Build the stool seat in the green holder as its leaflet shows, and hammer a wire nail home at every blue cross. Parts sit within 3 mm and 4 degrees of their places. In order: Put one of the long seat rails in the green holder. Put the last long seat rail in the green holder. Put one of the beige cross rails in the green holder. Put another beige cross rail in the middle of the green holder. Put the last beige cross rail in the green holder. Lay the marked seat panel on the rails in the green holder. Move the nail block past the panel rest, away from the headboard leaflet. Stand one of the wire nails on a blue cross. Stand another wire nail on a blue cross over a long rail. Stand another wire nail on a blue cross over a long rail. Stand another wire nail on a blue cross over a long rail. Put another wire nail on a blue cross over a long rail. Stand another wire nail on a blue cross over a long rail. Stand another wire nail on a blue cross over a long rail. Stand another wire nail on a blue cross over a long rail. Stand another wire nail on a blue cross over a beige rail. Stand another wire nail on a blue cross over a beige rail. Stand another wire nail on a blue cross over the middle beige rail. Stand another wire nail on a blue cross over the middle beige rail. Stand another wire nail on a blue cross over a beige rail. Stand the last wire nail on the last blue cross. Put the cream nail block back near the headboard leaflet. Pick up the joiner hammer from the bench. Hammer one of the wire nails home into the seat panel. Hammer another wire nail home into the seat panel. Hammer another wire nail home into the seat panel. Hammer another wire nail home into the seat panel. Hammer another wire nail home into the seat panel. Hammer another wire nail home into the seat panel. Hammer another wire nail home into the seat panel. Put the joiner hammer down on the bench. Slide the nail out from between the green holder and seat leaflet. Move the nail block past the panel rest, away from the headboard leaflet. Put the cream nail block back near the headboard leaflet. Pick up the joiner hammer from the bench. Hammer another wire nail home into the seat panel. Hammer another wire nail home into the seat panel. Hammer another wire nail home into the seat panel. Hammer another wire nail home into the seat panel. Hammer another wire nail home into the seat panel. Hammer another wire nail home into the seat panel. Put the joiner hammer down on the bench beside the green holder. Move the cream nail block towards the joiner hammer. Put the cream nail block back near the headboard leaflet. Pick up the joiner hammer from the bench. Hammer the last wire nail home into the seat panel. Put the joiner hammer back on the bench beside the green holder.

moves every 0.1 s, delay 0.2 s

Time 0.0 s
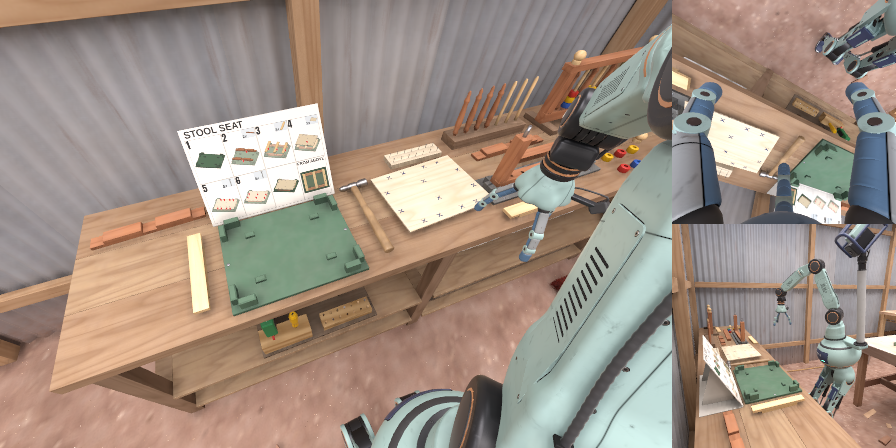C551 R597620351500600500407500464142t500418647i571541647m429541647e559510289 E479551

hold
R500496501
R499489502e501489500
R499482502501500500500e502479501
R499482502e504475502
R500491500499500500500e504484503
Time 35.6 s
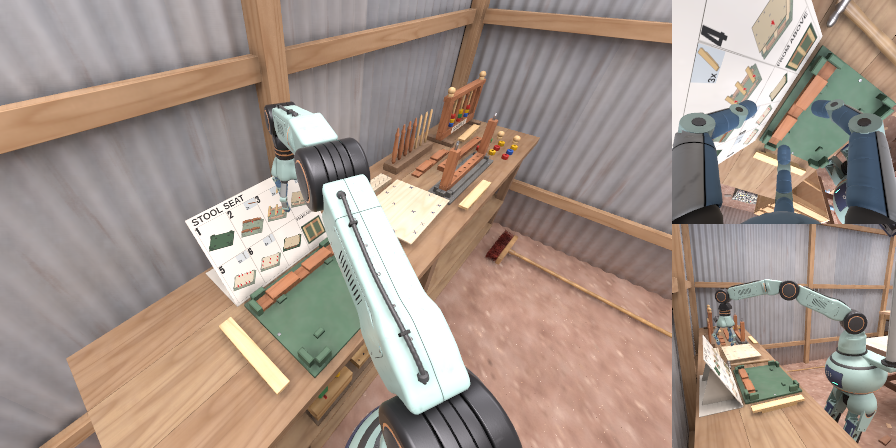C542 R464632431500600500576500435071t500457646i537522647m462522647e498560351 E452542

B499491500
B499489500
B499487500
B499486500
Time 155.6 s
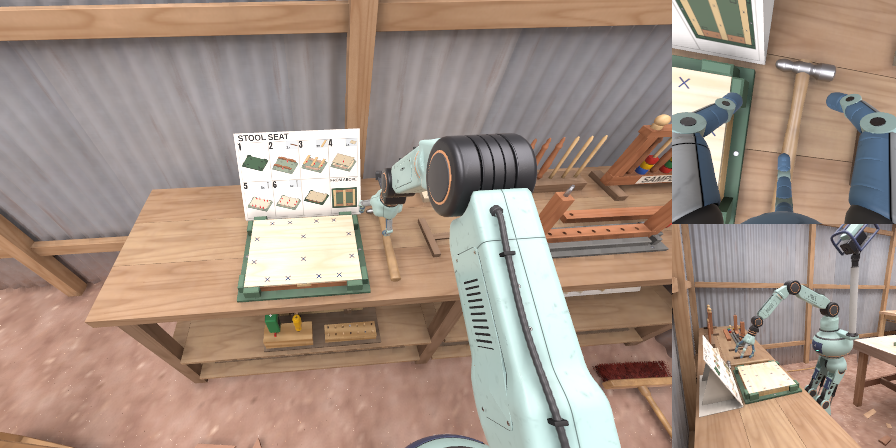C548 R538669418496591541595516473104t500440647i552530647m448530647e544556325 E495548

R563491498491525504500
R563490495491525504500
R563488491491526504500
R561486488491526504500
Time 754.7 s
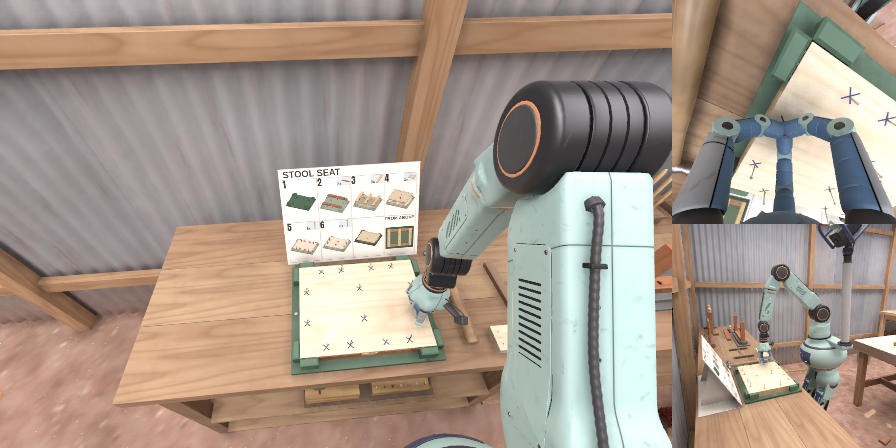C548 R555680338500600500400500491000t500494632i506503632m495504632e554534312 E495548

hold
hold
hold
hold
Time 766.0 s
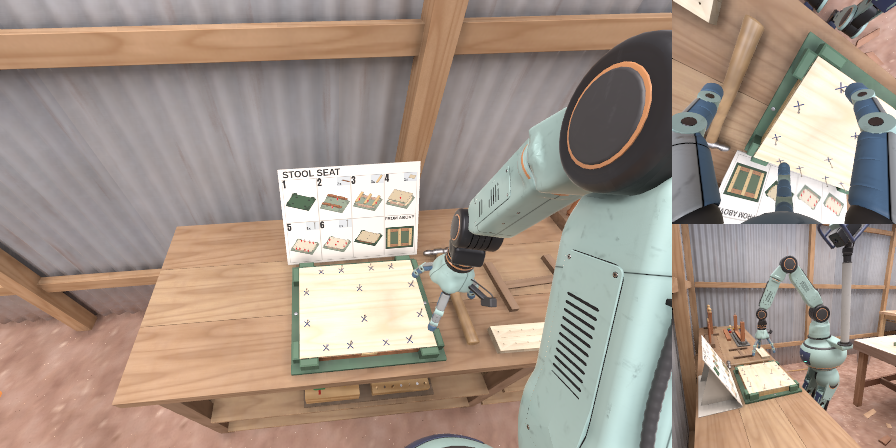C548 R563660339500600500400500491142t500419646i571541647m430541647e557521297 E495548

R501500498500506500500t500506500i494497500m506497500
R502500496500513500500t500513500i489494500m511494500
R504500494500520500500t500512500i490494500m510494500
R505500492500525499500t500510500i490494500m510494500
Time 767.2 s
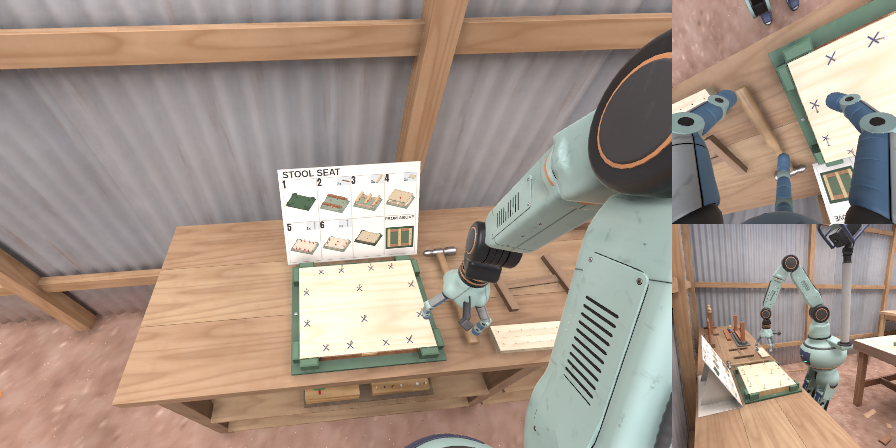C548 R568660330500600500438500578106t500434647i551529647m449529647e560519294 E495548

R505500491500531500500t500502500i501501500m498501500
R505503492500526500500
R503510494499517500500
R502516497499509500500
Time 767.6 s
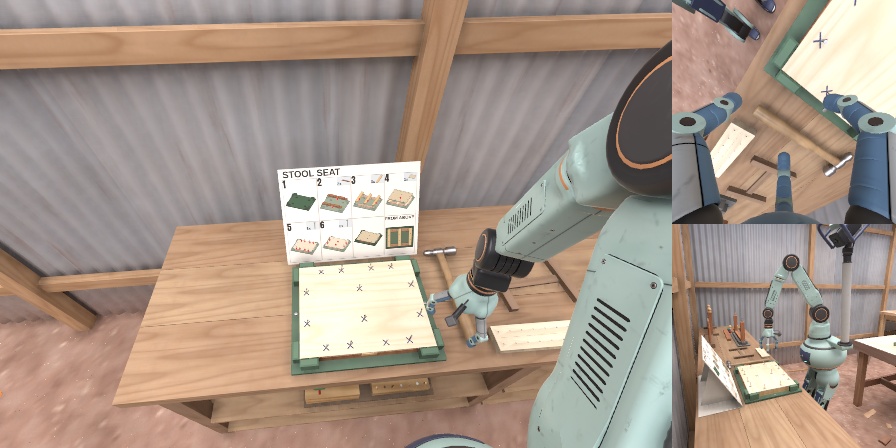C548 R571660326500600501481499598102t500440647i550529647m450529647e561518292 E495548

R501512500
hold
hold
hold
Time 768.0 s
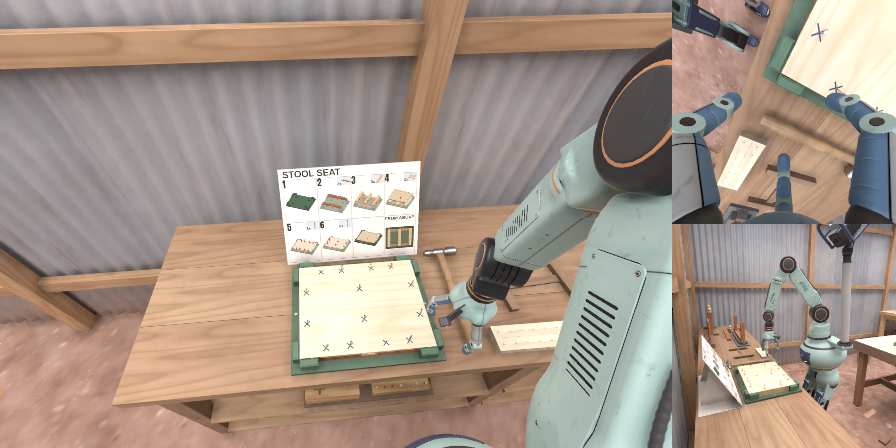C548 R572665325500600499494501600104t500439647i552530647m448530647e563521295 E495548

hold
B500497500
B500493500
B500488500
B500483501
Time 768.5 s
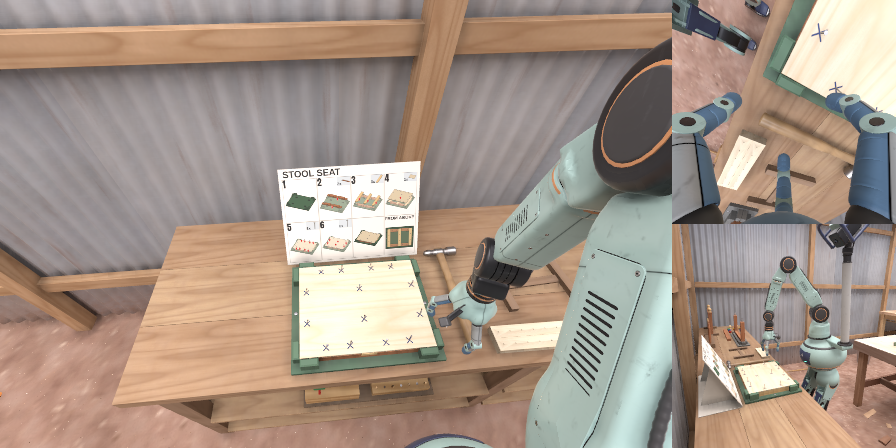C548 R572665325500600500493500600105t500439647i552530647m448530647e563521296 E495548

B500479501
B501475501
B501471501
B500468501
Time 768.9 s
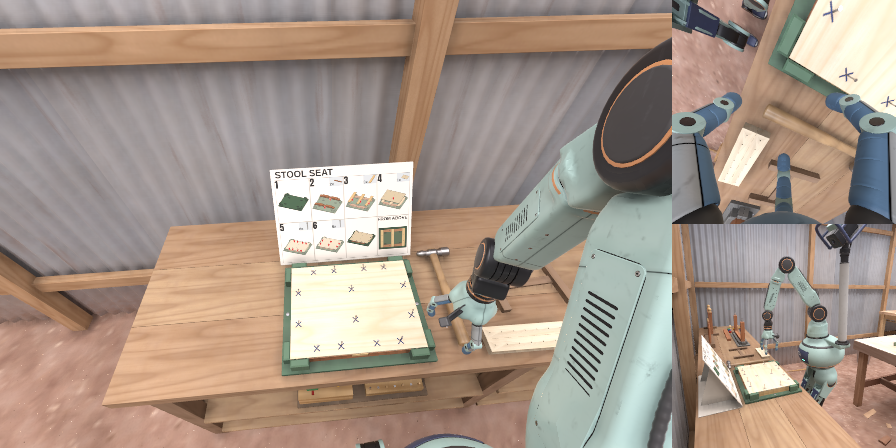C548 R572665325500600500493500600105t500439647i552530647m448530647e563521296 E495548

B500466501
B500465501
B501464501
B501464501
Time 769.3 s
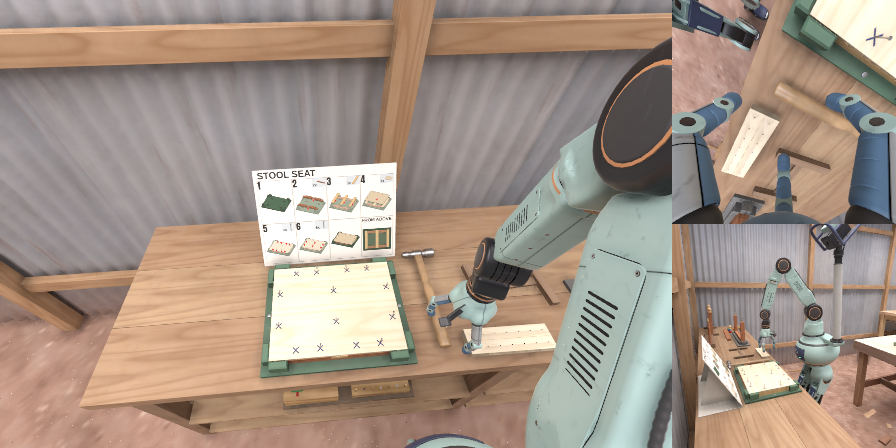C548 R572665325500600500493500600105t500439647i552530647m448530647e563521296 E495548

B500464501
B500465501
B500466502
B501469502
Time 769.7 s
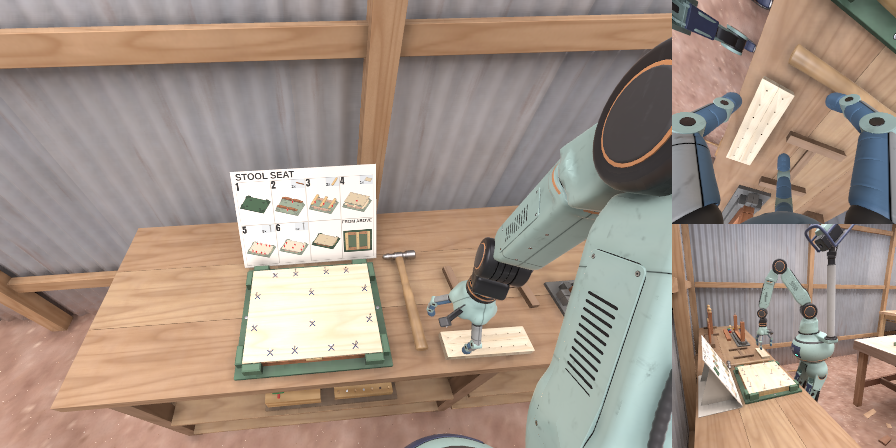C548 R572665325500600500493500600105t500439647i552530647m448530647e563521295 E495548

B501472501
B500476500
B500480500
B500484501
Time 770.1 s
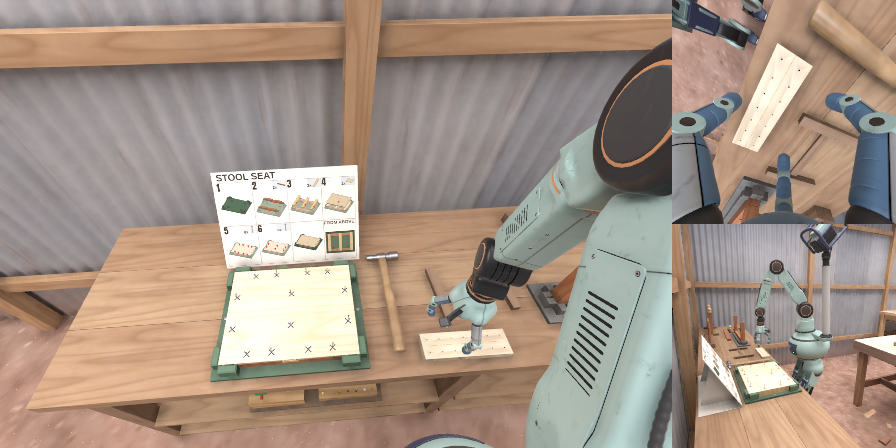C548 R571665325500600500493500600105t500439647i552530647m448530647e563521296 E495548

B500488501
B500493500
hold
hold
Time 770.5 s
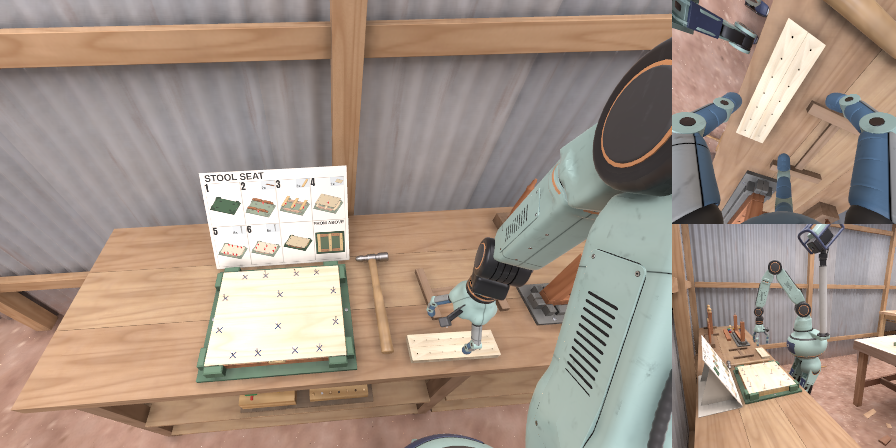C548 R571665325500600500493500600105t500439647i552530647m448530647e563521296 E495548

R502509499
R505519499
R504523499500501500500
R501521500
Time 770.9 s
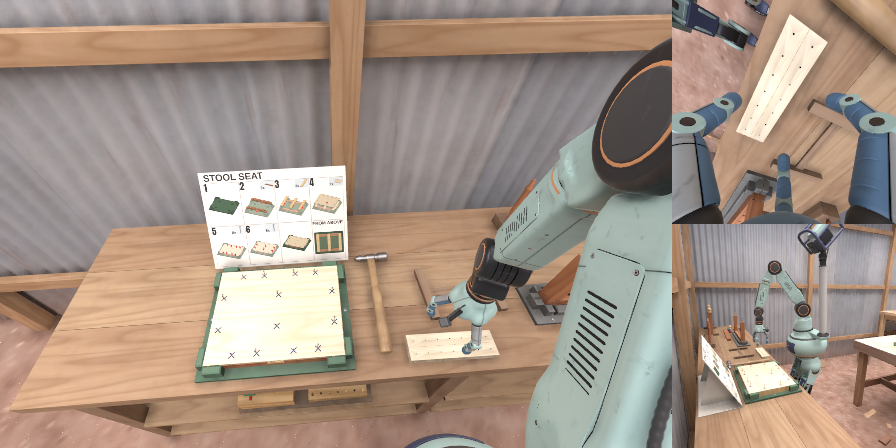C548 R572666325500600500493500600105t500439647i552530647m448530647e564522297 E495548

R500513500
hold
hold
hold
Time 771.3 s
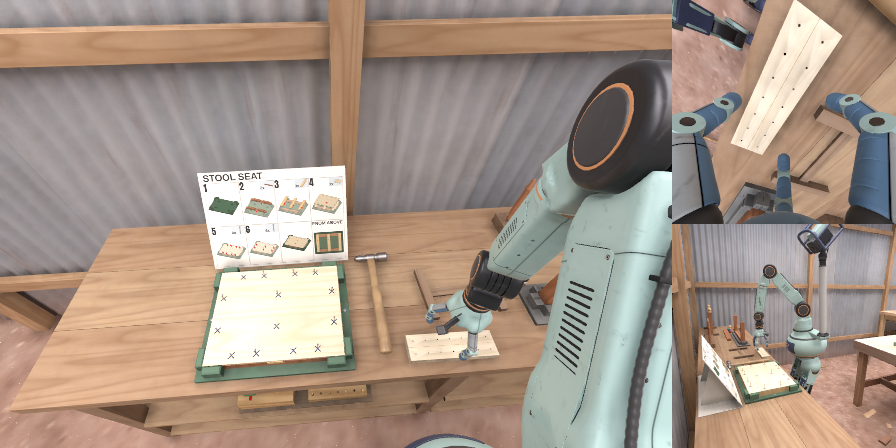C548 R573675324500600499494501600105t500439647i552530647m448530647e566528304 E495548

hold
R499508500
R499515499500499500500
R499517500
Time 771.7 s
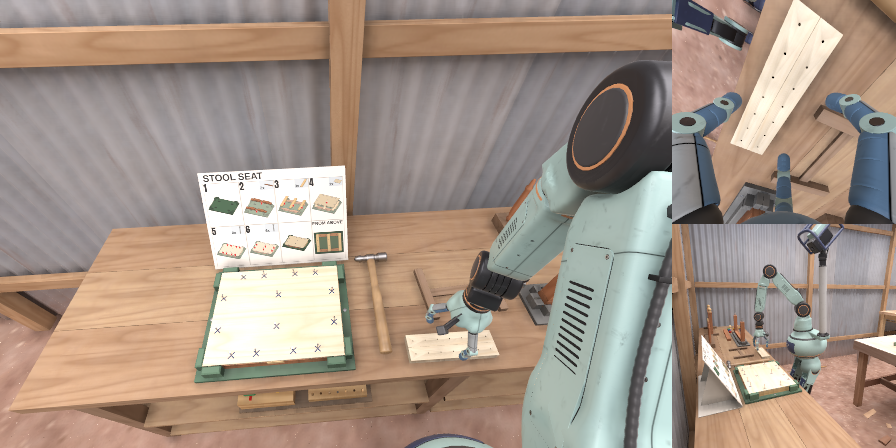C548 R573675325500600500494500600105t500439647i552530647m448530647e566528304 E495548

R499515500
R500515500
R500515500
R500514501
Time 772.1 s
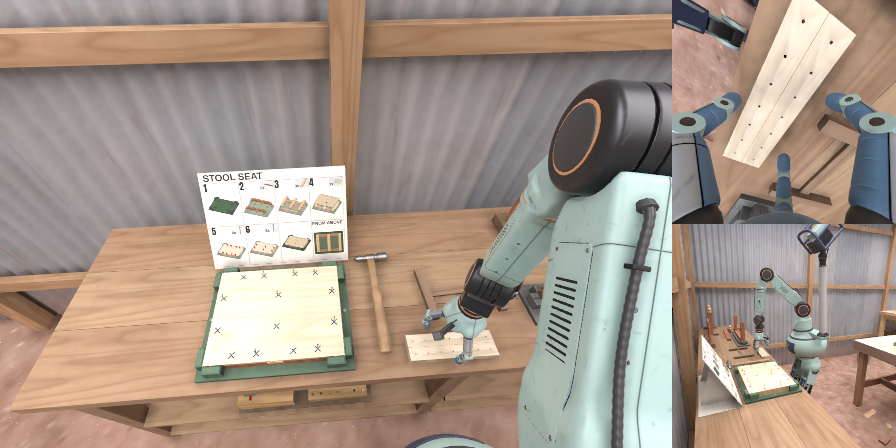C548 R573683324500600500493500600105t500439647i552530647m448530647e567533309 E495548

R499513501
R500508500
hold
hold
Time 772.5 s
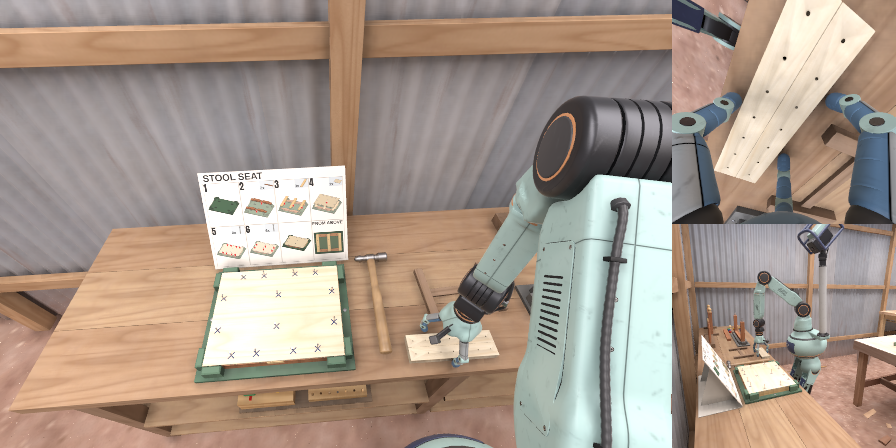C548 R572688324500600499493501600105t500439647i552530647m448530647e568539314 E495548

hold
R500500500500500500500t500505500i496498500m504498500
hold
Ri496498500m504498500
Rt500498500i496497500m504498500
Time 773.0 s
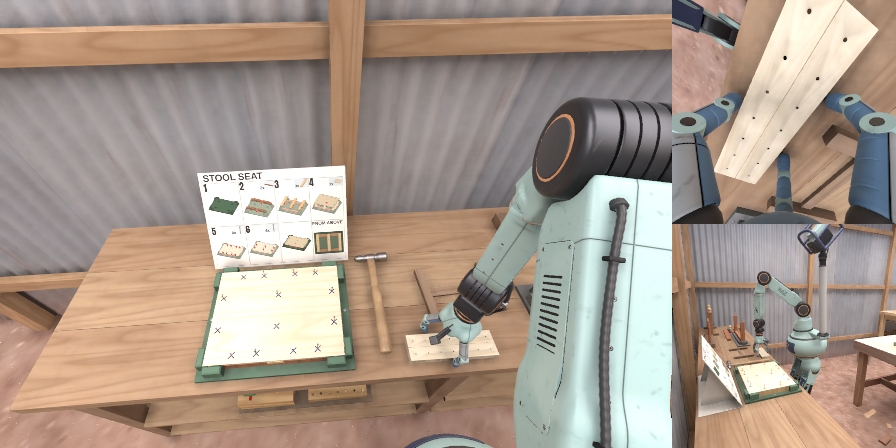C548 R573689324500600499493501600101t500442647i550529647m449529647e568540314 E495548

Ri496497500m504498500
Rt500498500i500499500m501500500
Rt500507500i493496500m507496500
Rt500506500i498499500m502499500
Rt500506500
Rt500506499i493496499m507496499
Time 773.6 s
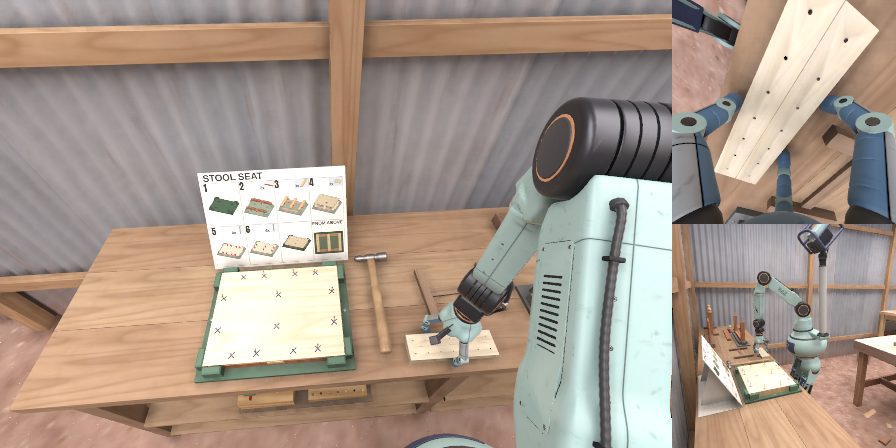C548 R573689324500600499493501600093t500442647i546526647m454527647e568540314 E495548

Rt500513499i483491497m517490497
Rt500516498i479488496m521488496
Rt500512499i490492498m510492498
Rt500514498i497492499m503492499
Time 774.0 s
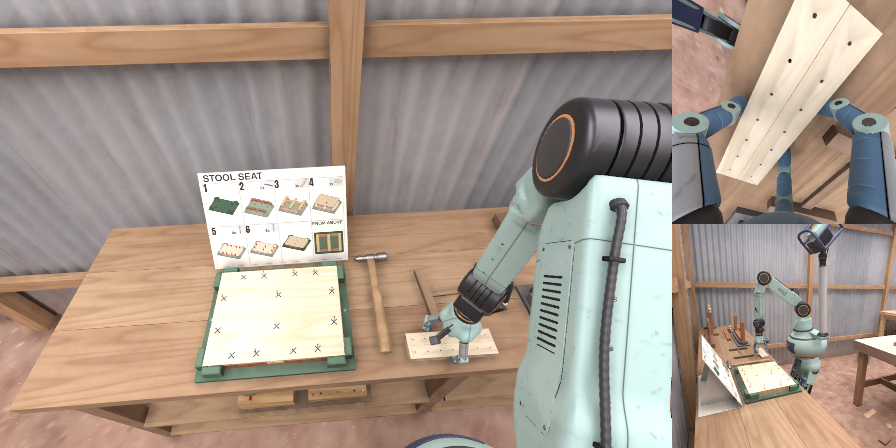C548 R573689324500600499493501600079t500447647i538523646m462524646e568540314 E495548

Rt500509499i500496500m500496500
Rt500503500i500498500m500498500
Rt500502500i501496501m499496501
Rt500507500i496493500m504493500
Rt500513499i490489498m510490498
Rt500519498i484487495m516487495
Rt500521497i483486493m517486493
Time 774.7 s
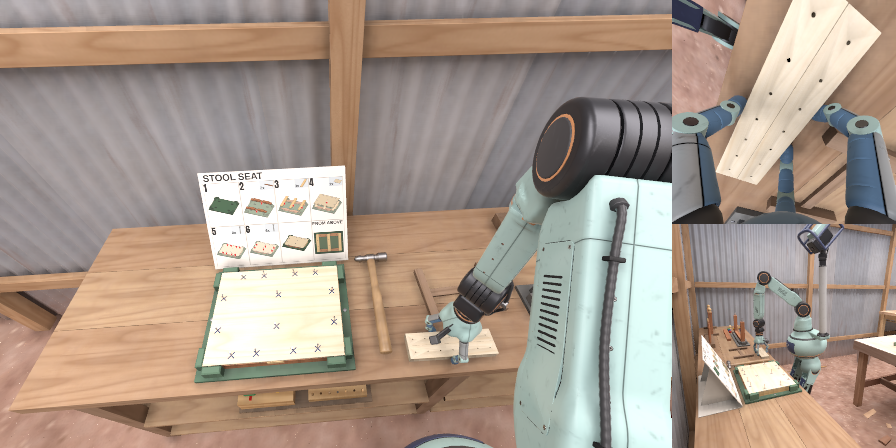C548 R573689325500600499493501600072t500446647i532522646m468522646e568540314 E495548

Rt500525496i482484492m517485492
Rt500527495i487484493m512484493
Rt500525496i492484495m508484495
Ri490485494m510486495
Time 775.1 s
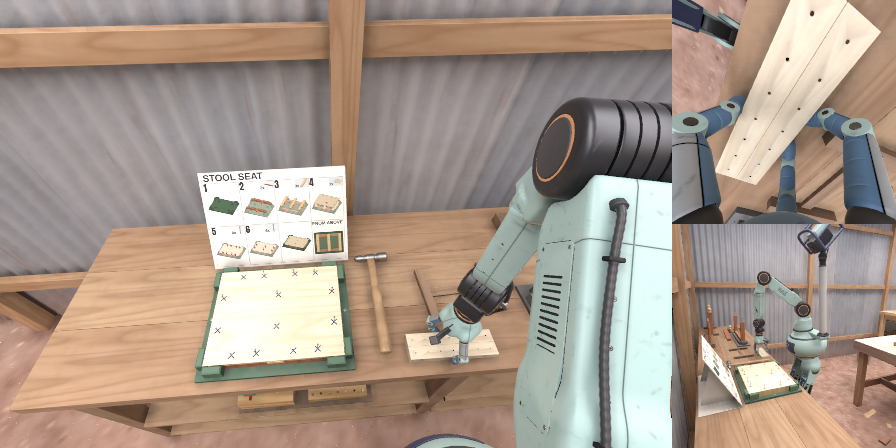C548 R573689324500600499493501600059t500446647i521520644m479520644e568540314 E495548

hold
hold
R500493501
R500487501499500500500
R501480500
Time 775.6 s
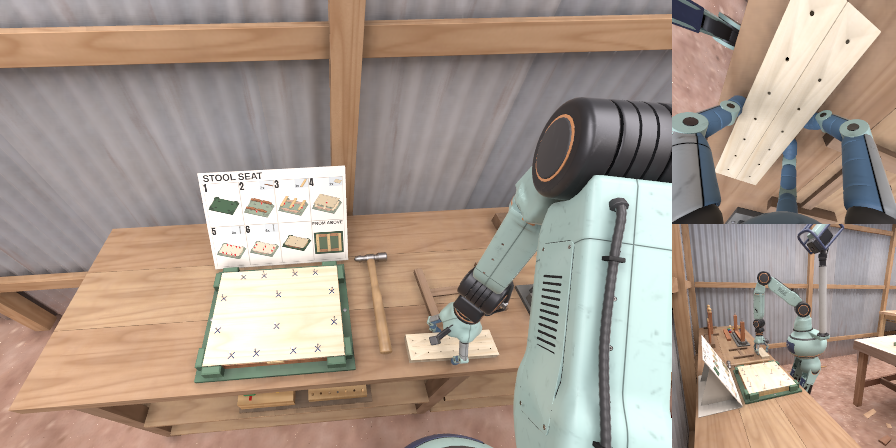C548 R573688324500600499493501600057t500446647i519520643m481520643e568540314 E495548

R501469499
R500459501500501499500
R501454503500504500500
R503459508500509500500
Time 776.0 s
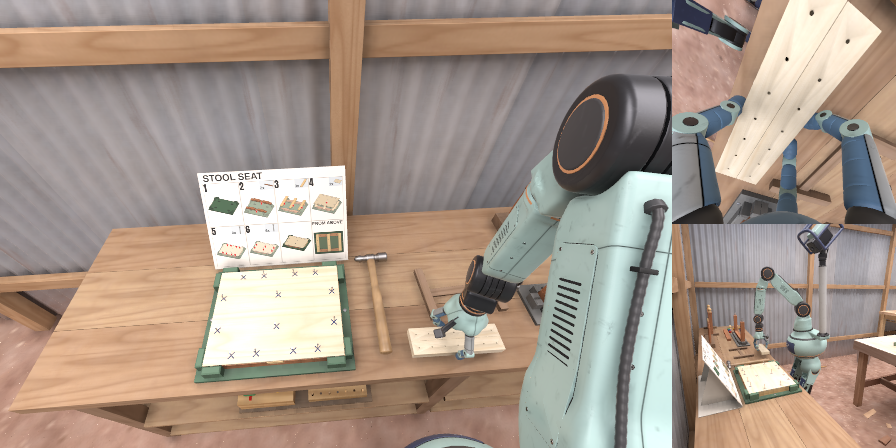C548 R573677324500600498493502600057t500446647i519520643m481520643e566532308 E495548

R505476515499516500500
R506493521499522500500
R507500524500524500500
R507500523500524500500
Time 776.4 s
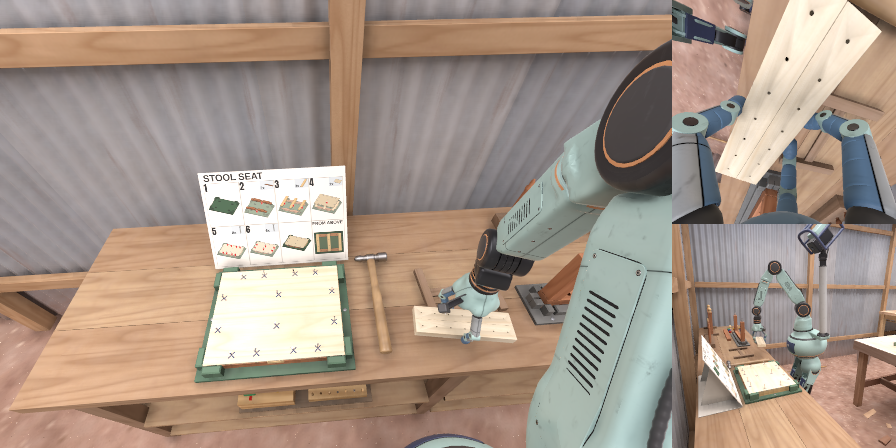C548 R574663329500600498512502599057t500446647i519520643m481520643e564521296 E495548

R507500523500524500500
R507500523500524500500
R507500523500524500500
R507500522501524500500
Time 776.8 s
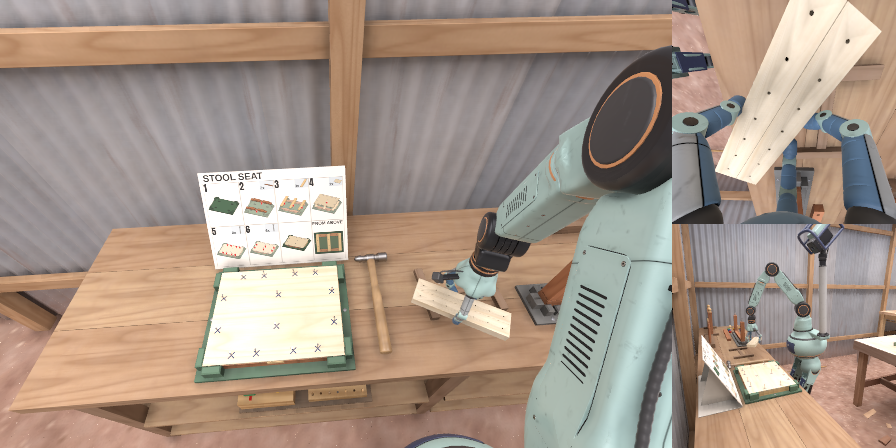C548 R577664338500600498543502590057t500446647i519520643m481520643e565524300 E495548

R507499523501524500500
R507499522500524500500
R507500522500524500500
R507500523500524500500
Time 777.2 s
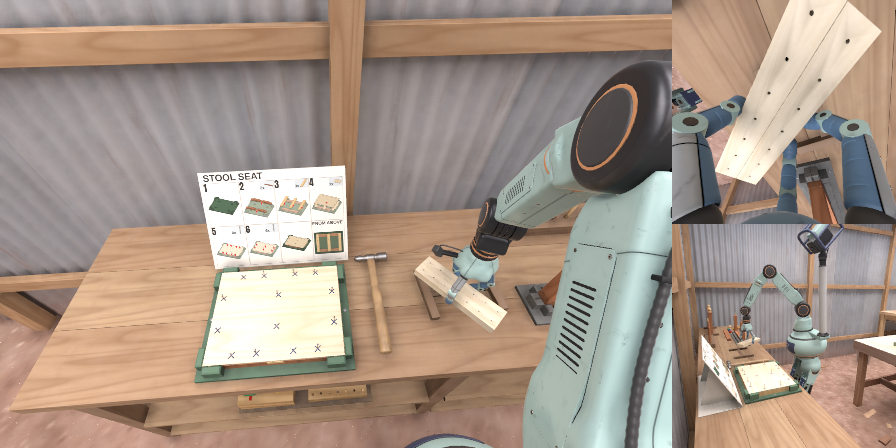C548 R580664350499600498576502565057t500446647i519520643m481520643e567528304 E495548

R507499523500523499500
R507499522501524499500
R507499522501524500500
R507500522500524500500
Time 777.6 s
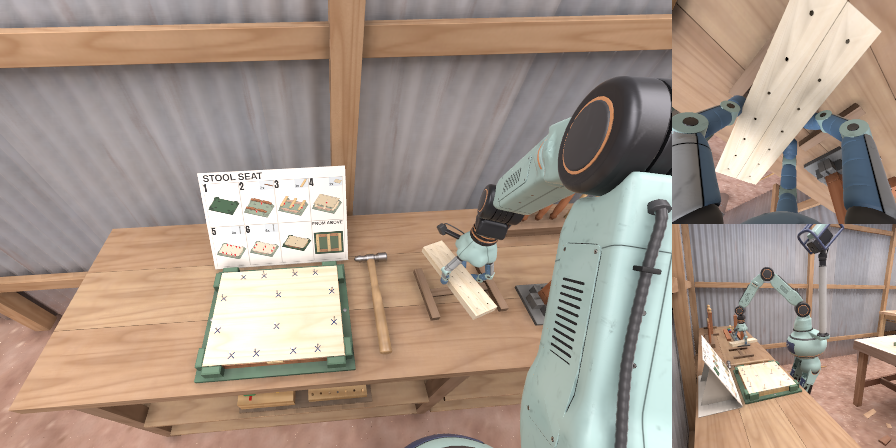C548 R583664360499600498594501534057t500446647i519520643m481520643e568532308 E495548

R507500523500524500500
R507500523501524500500
R507499522501524500500
R507499522500524500500
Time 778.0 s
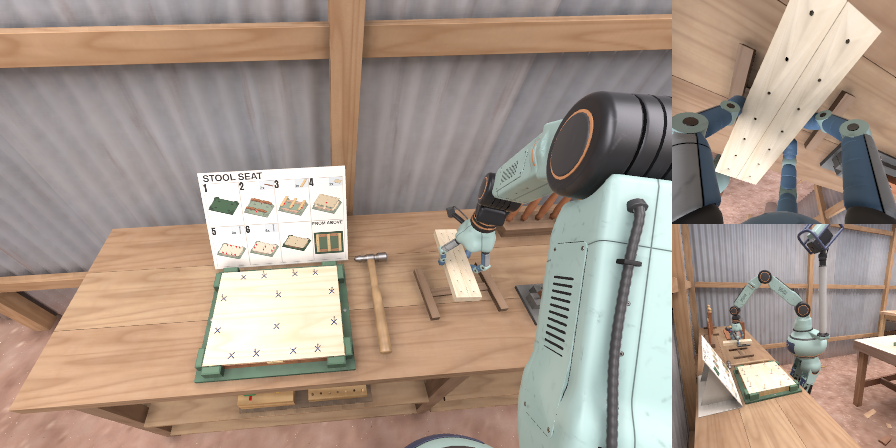C548 R586664370498600499600502497057t500446647i519520643m481520643e570537312 E495548

R507499522500524500500
R507500523500524500500
R507500523501524500500m509485494
R507500522501524500500
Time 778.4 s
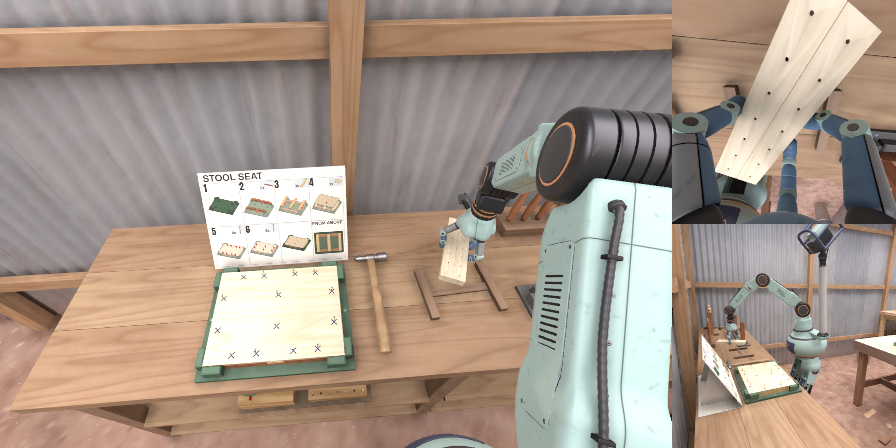C548 R589664379498600500592502461057t500446647i519520643m481520643e571543316 E495548

R507499522500523500500
R507499522500524500500
R507499523501524499500
R507500523501524499500
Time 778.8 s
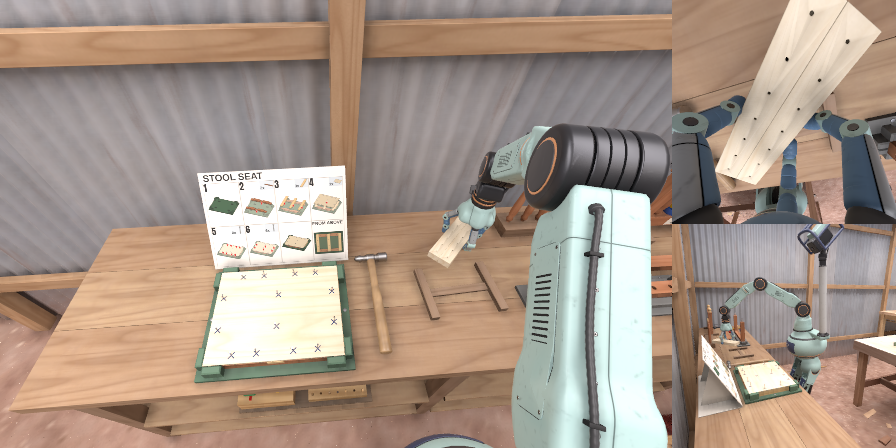C548 R592664390498600500572502431057t500446647i519520643m481520643e573550320 E495548

R506500523500524500500
R507500522500524500500
R507500522501524500500
R507506521501522500500
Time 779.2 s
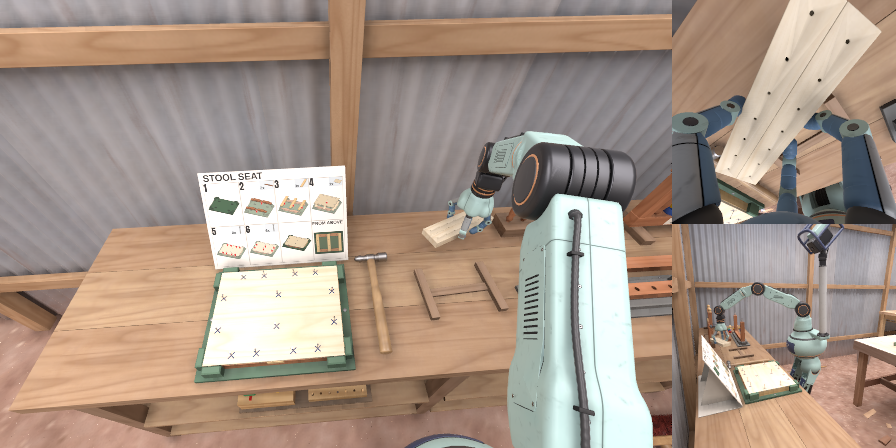C548 R595664400499600501542501409057t500446647i519520643m481520643e574559325 E495548

R506519518501519500500
R504528513500514500500
R502527507500507500500
R500520502
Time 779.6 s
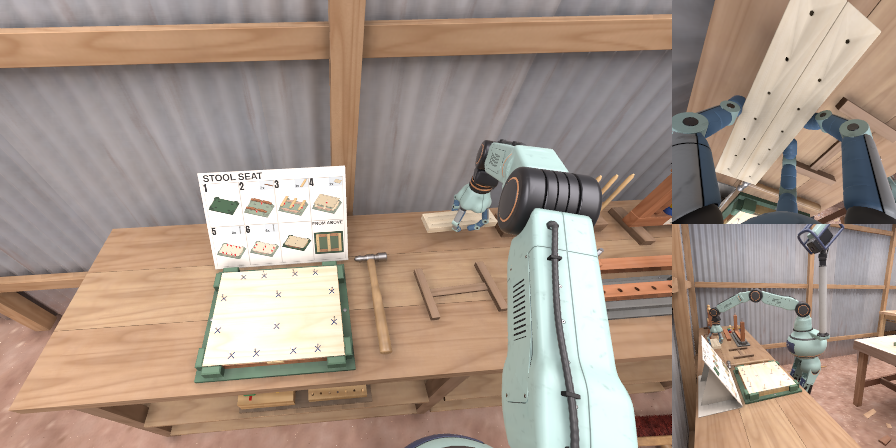C548 R598669408499600501512501401057t500446647i519520643m481520643e576572329 E495548

R500509500
hold
hold
hold
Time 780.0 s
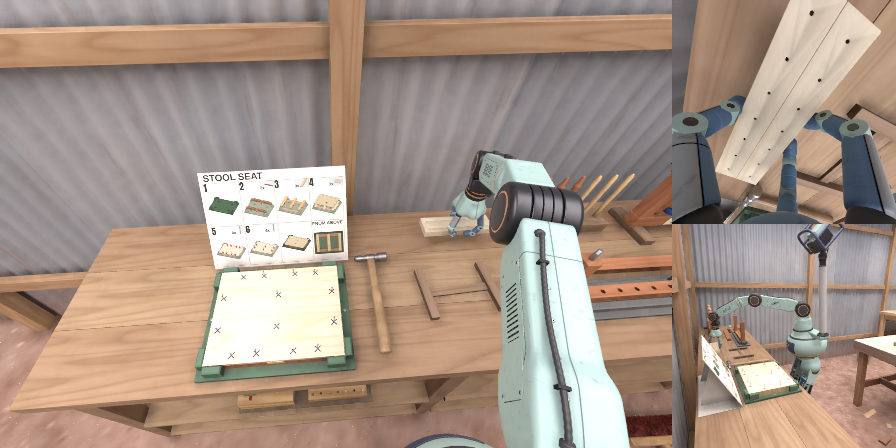C548 R598676409499600501508501400057t500446647i519520643m481520643e577580331 E495548

hold
R500509500
R500518500
R500522500
R500519500
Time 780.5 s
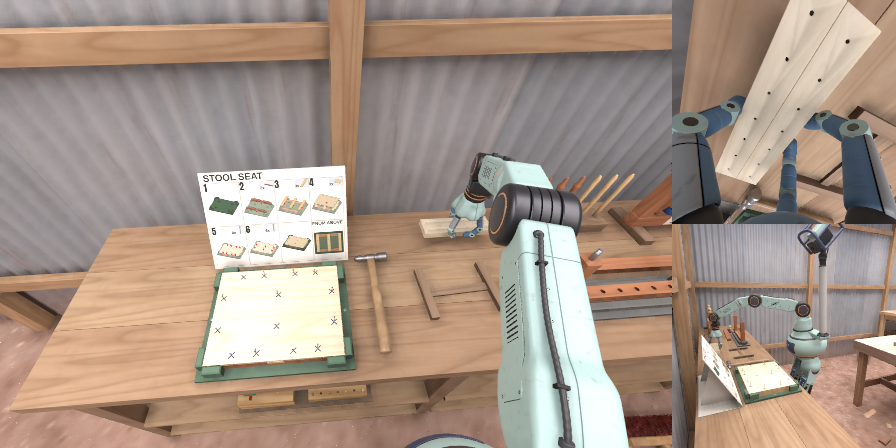C548 R598679409499600501508501400057t500446647i519520643m481520643e577581331 E495548

R500511500
hold
hold
hold
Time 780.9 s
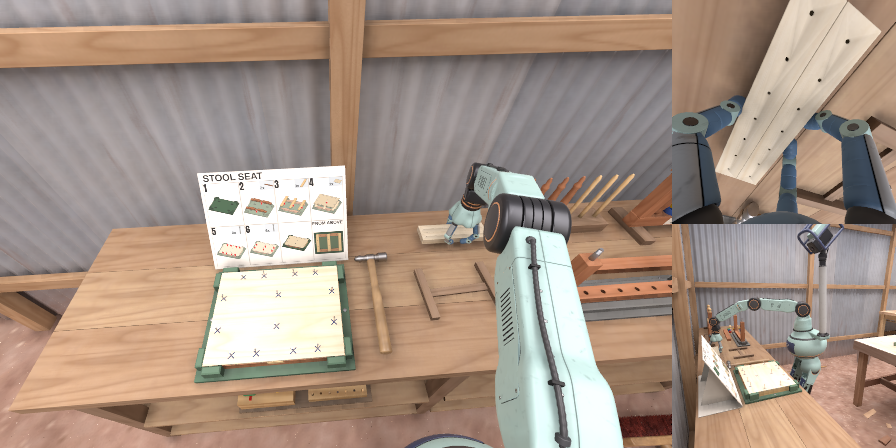C548 R598686409499600501508501400057t500446647i519520643m481520643e577587332 E495548

hold
R500501500
R500504500
R500506500
R500505500
R500505500
